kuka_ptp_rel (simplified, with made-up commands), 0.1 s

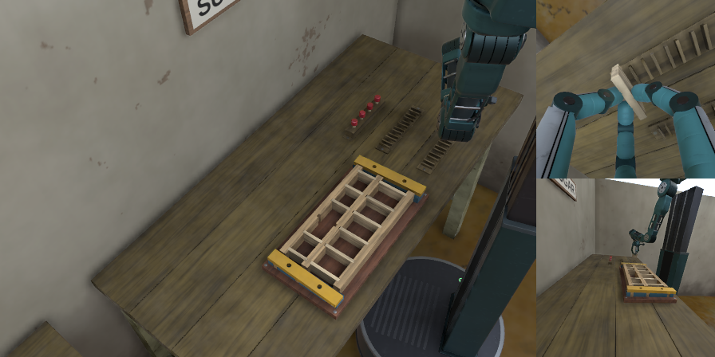R joints 78 10 96 -41 -101 -101, 81 -362 92, 0 0 -100, 97 23 -1, 9, tips 0 -11 151, 14 8 152, -9 5 150. Torso joints 842. Base. Camera 102 968 1260, 30 -57 -77, -92 -39 -7

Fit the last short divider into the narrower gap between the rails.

PTP_REL {A1 -0.05, A2 -0.06, A3 0.42, A4 -0.06, A5 -0.30, A6 -0.20}
GRIP(0.0)
